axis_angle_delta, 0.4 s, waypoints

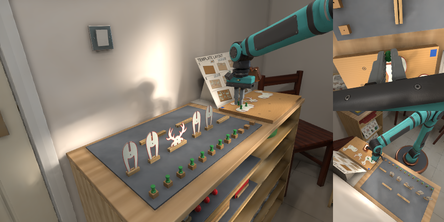R 643 -110 79, 0 0 -100, 94 35 0, 11. Base. Camera 47 573 377, 83 -43 -35, -48 -88 -6

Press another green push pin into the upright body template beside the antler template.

position: 8.3 -8.0 -0.4; rotation: -0.88 -0.42 -0.21 0.2; gripper: 0.0
base: 0.1 0.0 0.0
